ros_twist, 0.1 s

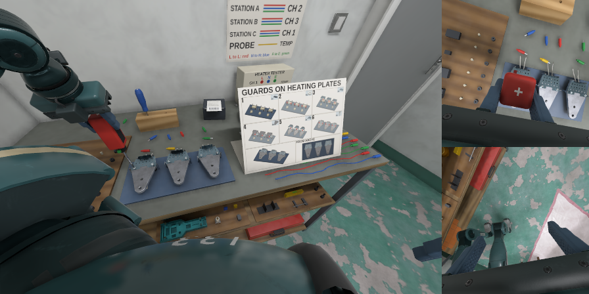R 345 -321 109, 0 0 -100, 0 -100 0, 110. L 231 465 224, 28 25 -93, 69 -72 1, 42. Base. Head 29 43. Camera 100 38 448, 64 36 -68, 49 -87 0

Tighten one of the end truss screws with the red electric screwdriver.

right_twist: {linear: {x: 0.000, y: 0.000, z: 0.000}, angular: {x: 0.00, y: 0.00, z: 0.00}}
right_gripper: {position: 0.110}
left_twist: {linear: {x: 0.000, y: 0.000, z: 0.000}, angular: {x: 0.00, y: 0.00, z: 0.00}}
left_gripper: {position: 0.030}
cmd_vel: {linear: {x: 0.000, y: 0.000}, angular: {z: 0.00}}
head: {pan: 0.00, tilt: 0.00}
